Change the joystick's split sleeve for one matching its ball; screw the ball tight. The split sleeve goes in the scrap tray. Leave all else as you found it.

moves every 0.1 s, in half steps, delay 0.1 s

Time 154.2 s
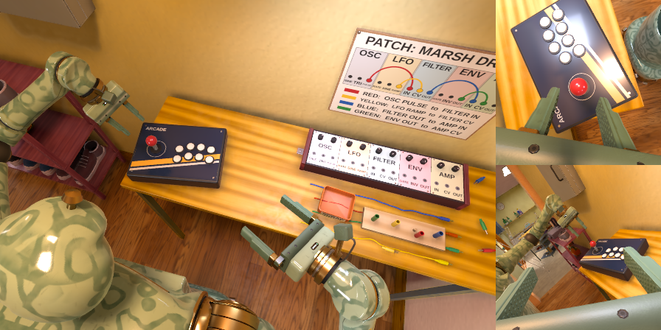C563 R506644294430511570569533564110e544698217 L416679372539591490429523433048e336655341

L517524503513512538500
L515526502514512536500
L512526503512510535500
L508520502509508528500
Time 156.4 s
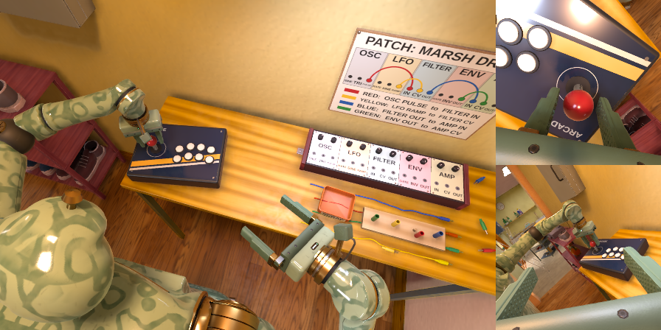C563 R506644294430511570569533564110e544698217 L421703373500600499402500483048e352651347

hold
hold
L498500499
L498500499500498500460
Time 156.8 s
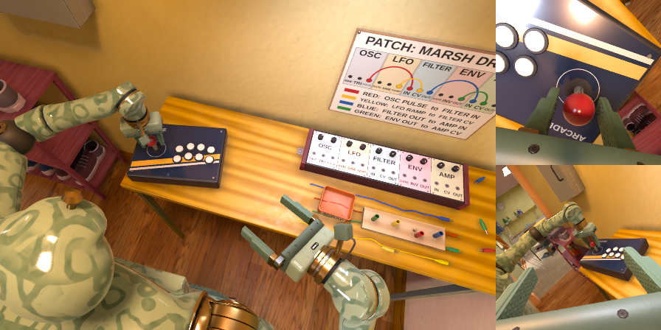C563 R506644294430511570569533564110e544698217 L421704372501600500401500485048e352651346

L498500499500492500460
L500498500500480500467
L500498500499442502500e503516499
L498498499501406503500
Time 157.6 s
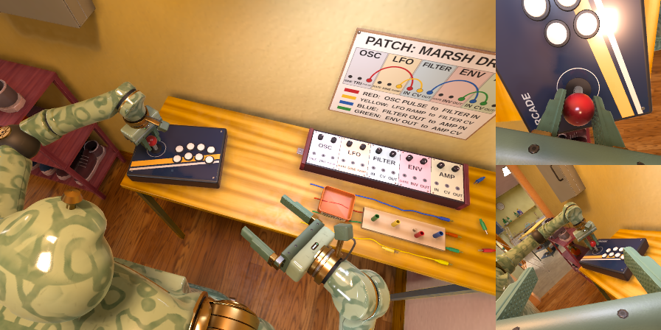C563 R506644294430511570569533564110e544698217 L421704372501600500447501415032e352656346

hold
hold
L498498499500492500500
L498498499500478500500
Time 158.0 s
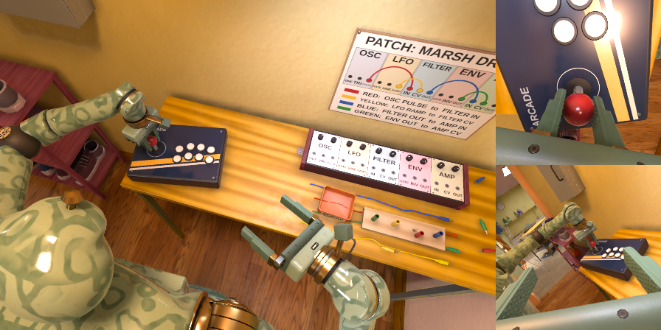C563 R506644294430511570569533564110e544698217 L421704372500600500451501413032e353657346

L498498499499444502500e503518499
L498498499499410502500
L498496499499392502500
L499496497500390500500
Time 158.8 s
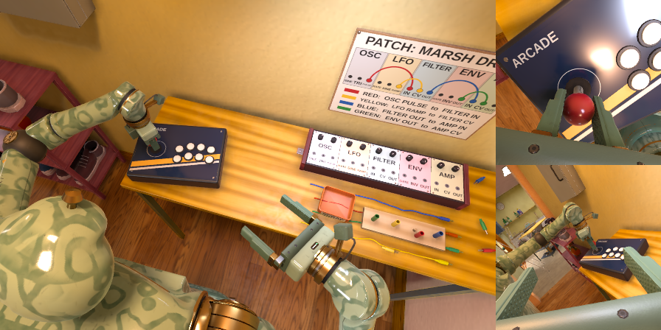C563 R506643294430511570569533564110e544698217 L421704372500600500576500435032e353661346

L499496497499388502500e502498501
L499496497499388502500e499494502
L499496497501388503500e503494502
L499496497501388503500e502498501
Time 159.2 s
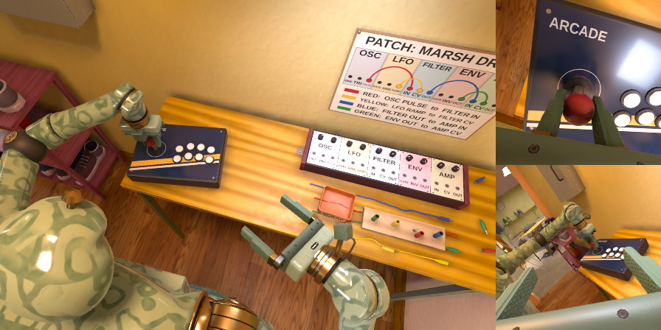C563 R506644294430511570569533564110e544698217 L421704372500600500600500500032e354661346

L499496497501388503500e502496501
L499496497499390502500e502492501
L499496497499390502500
L499496497499388502500e502498501
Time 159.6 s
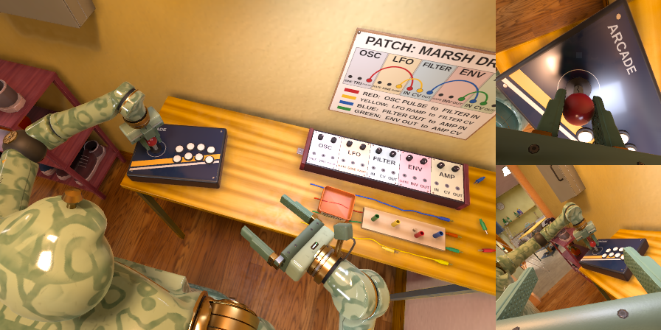C563 R506643294430511570569533564110e545698217 L421704372501600501570499571032e353661346

L499496497499388502500e503492502
L499496497499388502500
L499496497497386501500e502498501
L499496497497388501500
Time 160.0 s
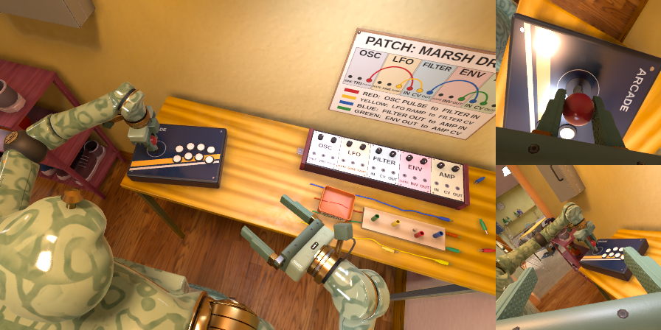C563 R506644294430511570569533564110e544698217 L421704373500600501487499599032e354662346

L499496497497388501500
L499496497497396501500
L501496498498434499500
L501496498500474500500
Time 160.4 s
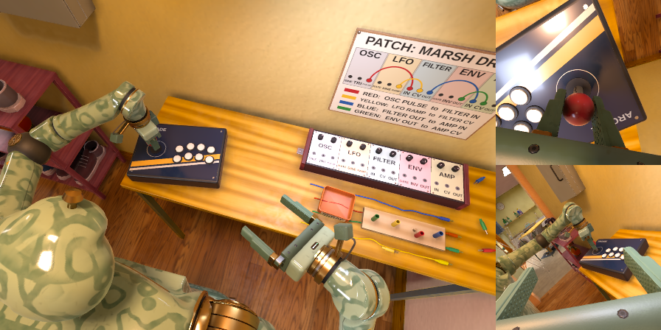C563 R506644294430511570569533564110e545698217 L421704373500600500429500571032e355664346

hold
hold
L499496497500508500514
L498496499500522500500
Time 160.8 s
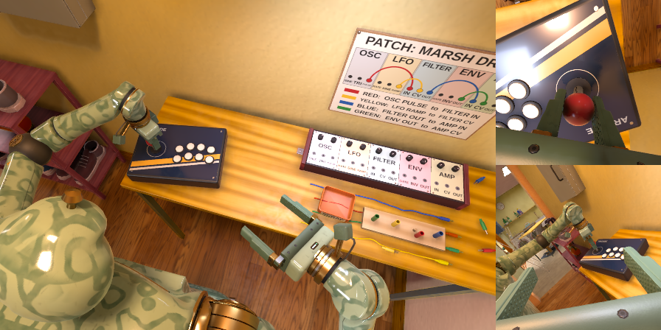C563 R506644294430511570569533564110e545698217 L421704372500600500427500569034e355665346

L498496499498558499500
L500498500498592499500
L500500500501612498500
L500500500501616498500
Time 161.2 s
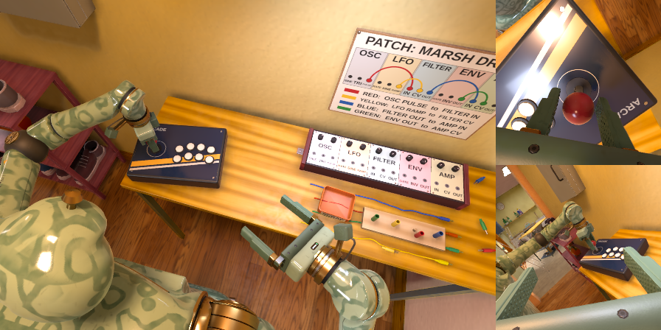C563 R506644294430511570569533564110e544698217 L421703373500600500476500597046e354661346

L499498497500614500500
L498498499500614500500
L500498500500614500500
L500498500499616497500
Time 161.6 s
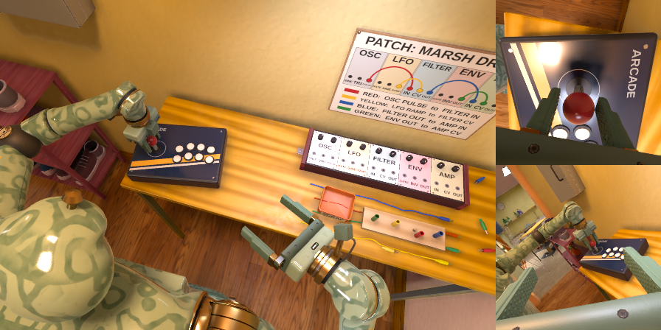C563 R506644294430511570569533564110e544698217 L421704372499600500547500588046e353656346

L501498498499616497500
L498500499501616498500
L500500500500614500500
L501498498500616500500
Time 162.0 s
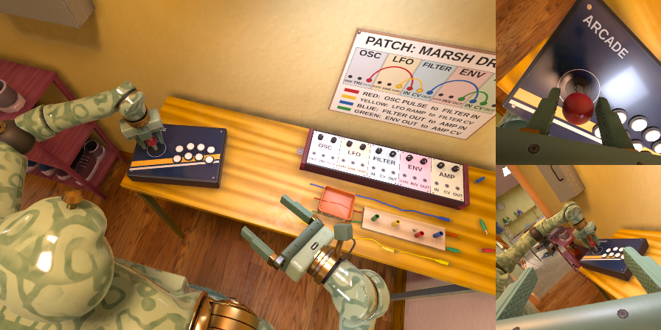C563 R506644294430511570569533564110e545698217 L421704372500600500597500525046e352651347

L501498498501616498500
L498498499501616498500
L498498499500614500500
L500498500500614500500
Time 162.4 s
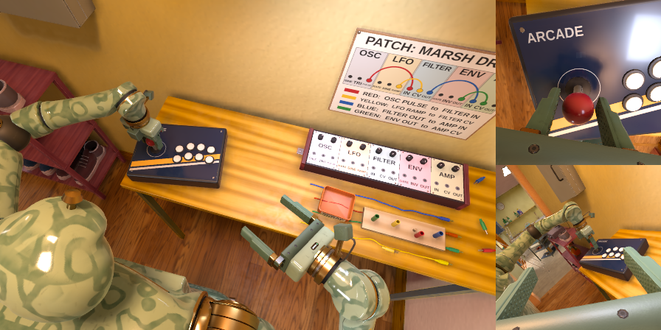C563 R506643294430511570569533564110e545698217 L421704372500600501584500445046e352647346

L501500498498616499500e503488499
L500498500499618497500
L500500500501616498500
L500500500501614498500
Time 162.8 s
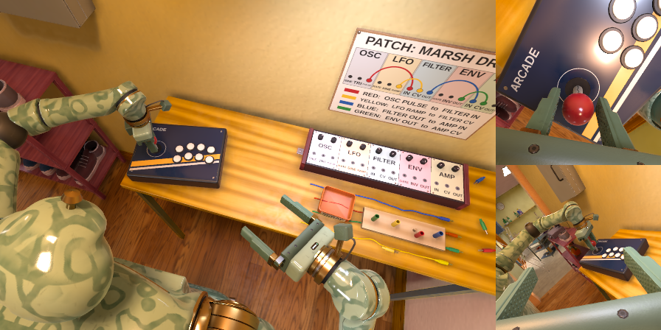C563 R506643294430511570569533564110e544698217 L421704373500600500505500400046e353643346

L501498498500614500500
L501498498500616500500
L500498500500618500500
L498500499498616499500
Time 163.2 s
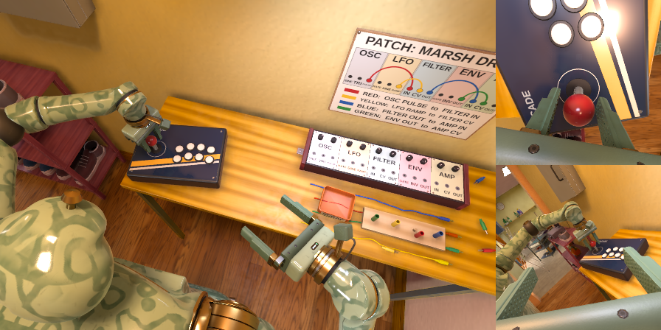C563 R506644294430511570569533564110e544698217 L421704372500600500437500422046e353640346

L500498500499614497500
L501498498501614498500
L501498498501616498500
L498500499500608500500
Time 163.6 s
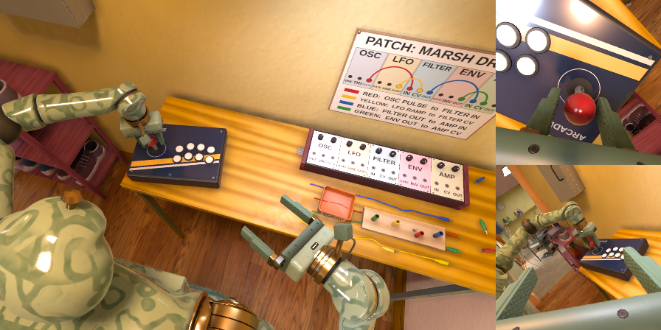C563 R506643294430511570569533564110e544698217 L421704372500600500400500494046e354637346

L498500499500568500500
L498500499500526500500
hold
L500498500500500500500
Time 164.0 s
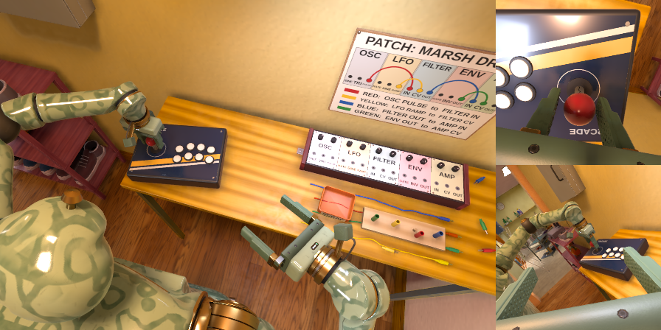C563 R506644294430511570569533564110e544698217 L421704372500600500406500535046e354636345

hold
L501498498500498500460
L500498500500492500460
L501498498500480500467
L501498498500444500500
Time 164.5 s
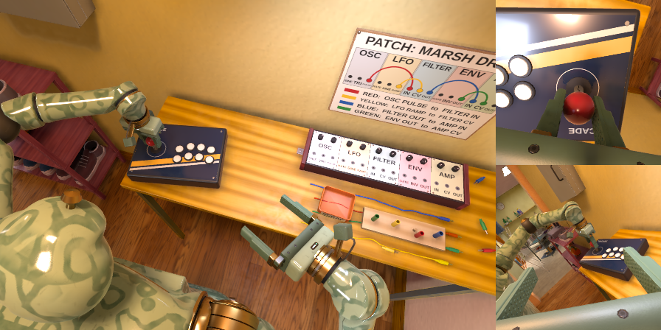C563 R506643294430511570569533564110e544698217 L421704373500600500405500532033e354636345

L499498497500408500500
L499496497500390500500
L499496497499388502500
L499496497499388502500
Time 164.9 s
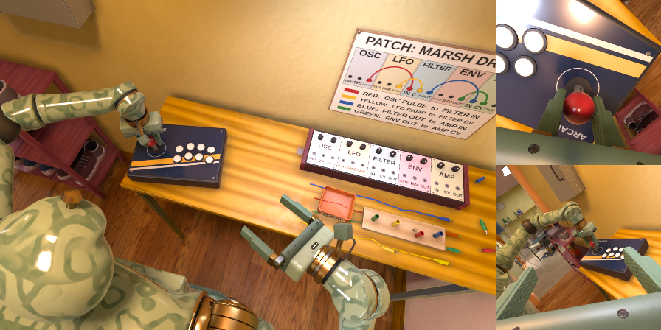C563 R506644294430511570569533564110e544698217 L421704373501600500405501468032e353638346

L499496497499386502500
L499496497499388502500e496520502
L499496497499388502500
L501496498499386502500
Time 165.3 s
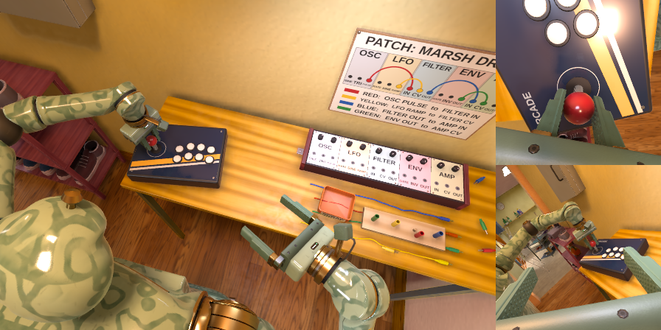C563 R506644294430511570569533564110e544698217 L421704373501600501449501414032e352640346

L501496498499388502500
L501496498497388501500
L501496498497386501500
L501496498497386501500
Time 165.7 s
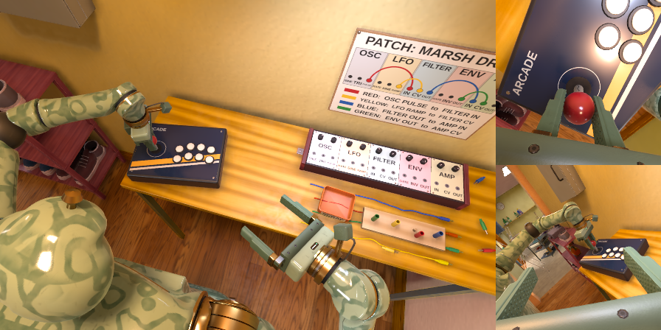C563 R506643294430511570569533564110e545698217 L421704372500600501527501404032e352644346

L501496498499388502500
L501496498500388500500
L501496498500388500500
L501496498500386500500
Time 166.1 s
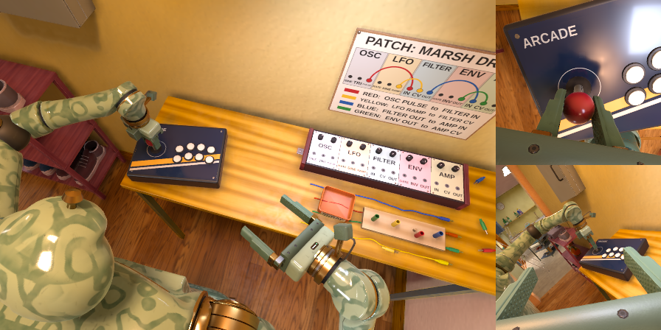C563 R506643294430511570569533564110e545698217 L421703372500600500588500453032e352647346

L500496500500388500500
L500496500499386502500
L500496500499386502500
L500496500501388503500
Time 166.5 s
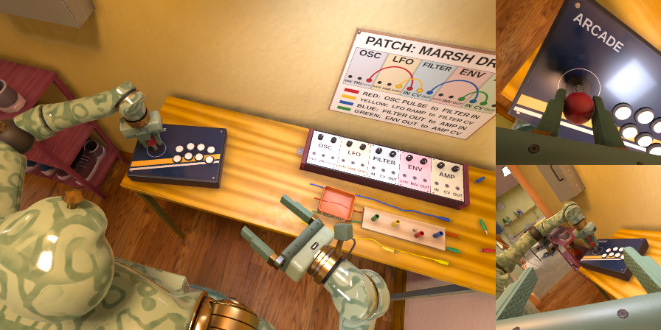C563 R506644294430511570569533564110e545698217 L421703372500600500595500532032e352651347

L498496499501388503500
L498496499499386502500e505528499
L498496499499386502500
L498496499499386502500
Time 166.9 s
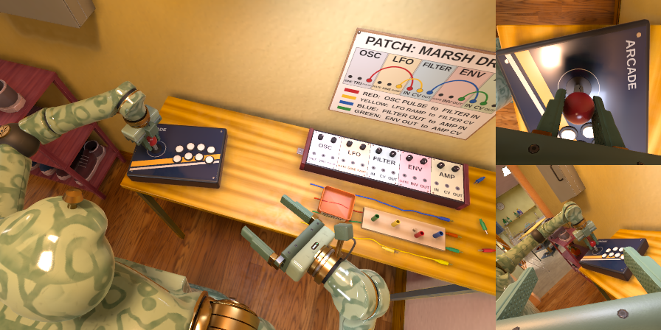C563 R506644294430511570569533564110e545698217 L421703372500600500543500590032e353656346

L498496499499388502500
L498496499499386502500
L498496499499394502500
L498496499500434500500
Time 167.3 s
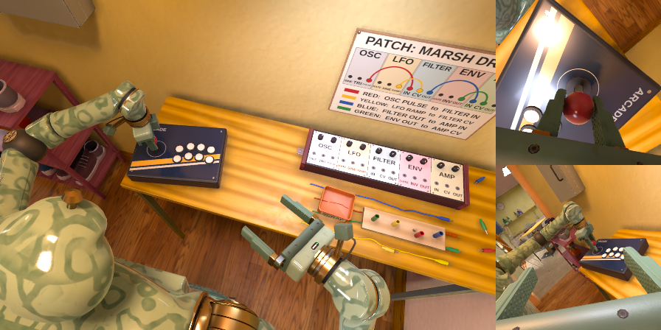C563 R506644294430511570569533564110e544698217 L421703373500600500463500593032e354661346

L498496499498474499500
hold
hold
L498498499500508500514
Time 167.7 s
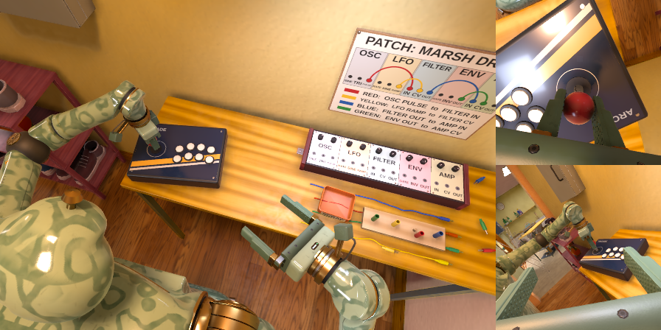C563 R506644294430511570569533564110e544698217 L421703373500600500437500578032e355663346

L498496499500522500500
L499498497498558499500
L499500497498592499500
L501500498498610499500
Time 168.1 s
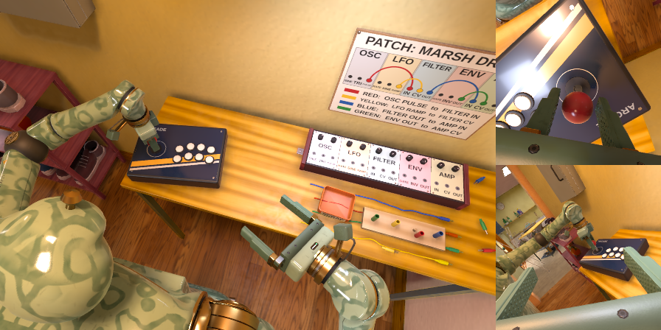C563 R506644294430511570569533564110e544698217 L421703372500600500461500592046e354660346

L501500498498612499500
L500498500501614498500
L498498499501612498500
L498498499500614500500
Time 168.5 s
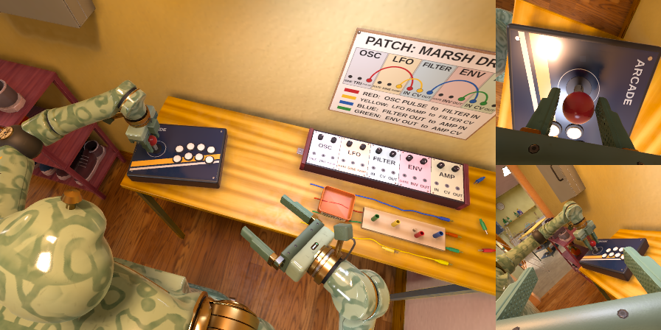C563 R506644294430511570569533564110e544698217 L421703372500600500531500595046e353656346

L498500499500614500500
L500498500499612497500
L500498500499612497500
L501498498501614498500
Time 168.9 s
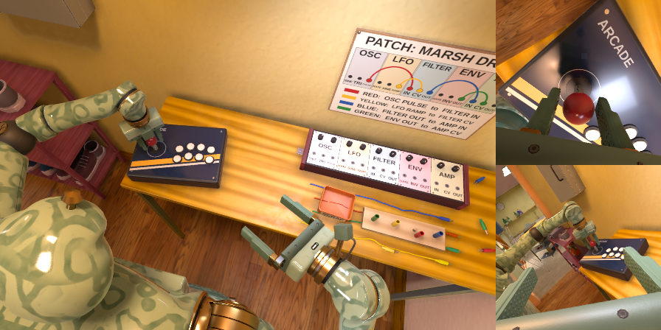C563 R506644294430511570569533564110e544698217 L421703372500600500590500543046e353651346

L501498498500614500500
L500500500500614500500
L500498500501612498500
L498498499501612498500
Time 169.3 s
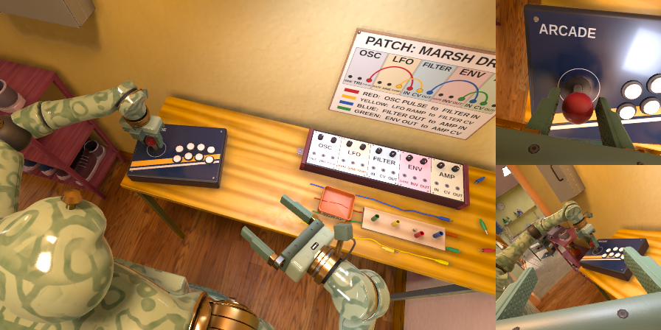C563 R506644294430511570569533564110e544698217 L421703372499600500593501464046e353646346

L499498497501612498500
L501500498500614500500
L500500500500612500500
L500498500498612499500e498494499
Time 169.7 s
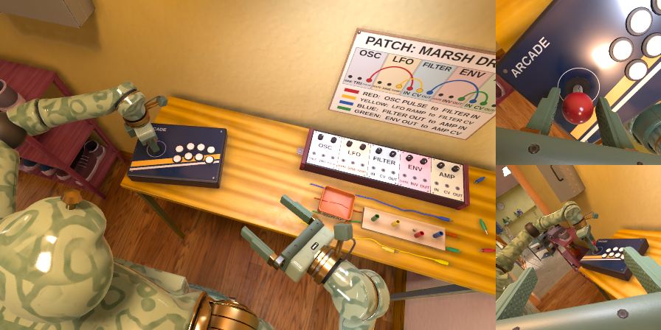C563 R506643294430511570569533564110e544698217 L421703372500600501538501407046e353643346

L500498500498614499500
L500500500501614498500
L500498500501614498500
L499498497500612500500
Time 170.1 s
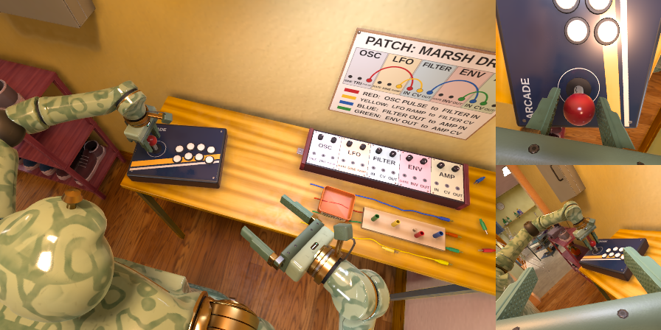C563 R506644294430511570569533564110e545698217 L421703373500600500449500414046e353640346

L501498498500612500500
L500500500501612498500
L498500499499612497500
L498498499500612500500
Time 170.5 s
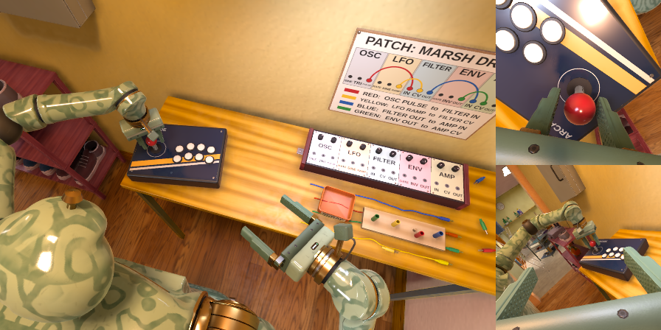C563 R506644294430511570569533564110e545698217 L421703372500600500405500468046e354638346

L500498500500606500500
L501500498500568500500
L501500498500528500500
hold
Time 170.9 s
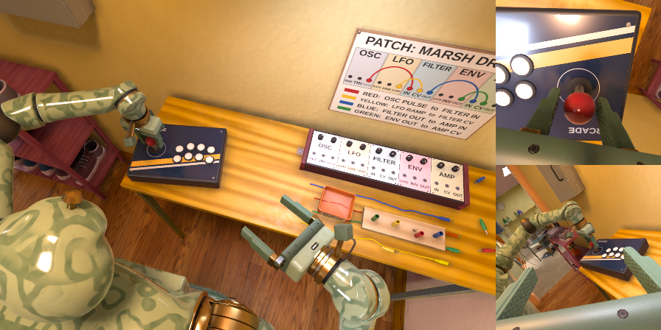C563 R506644294430511570569533564110e544698217 L421703372500600500407500536046e354636345

hold
L497498501500492500460
L497498501500478500460
L498498499500442500465
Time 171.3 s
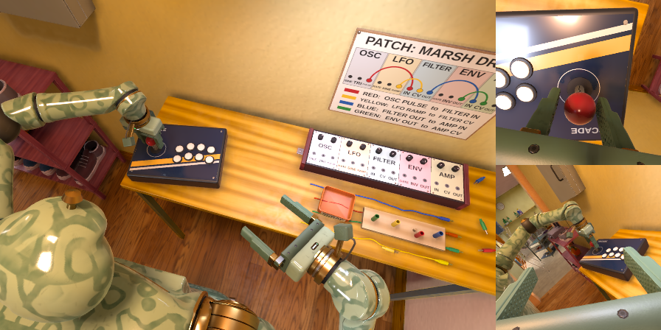C563 R506644294430511570569533564110e545698217 L421703373500600500406500534033e354636345

L498498499500408500500
L498496499500390500500
L498496499499386502500
L498496499499388502500
